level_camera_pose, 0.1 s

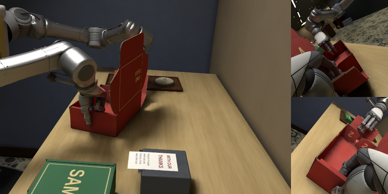R -150 432 921, 0 100 -2, 27 2 96, 3, tips 17 41 134, 24 61 134, 5 60 133, -11 47 59. L -60 407 1223, -7 96 -26, 30 27 92, 24, tips 16 -34 133, 26 -75 135, 7 -75 135, -11 -44 71. Base. Camera 473, 2 35 94, 100 -6 0
R462608480500600498527502596003t500500500i500500500m500500500r500500500 L485602556493596474530527592024t500500500i500500500m500500500r500500500 B500500500

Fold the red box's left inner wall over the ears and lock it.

R462609480499600499528501596000t503540479i498484493m500486492r500500501 L487597562488592463529539588023i500501500
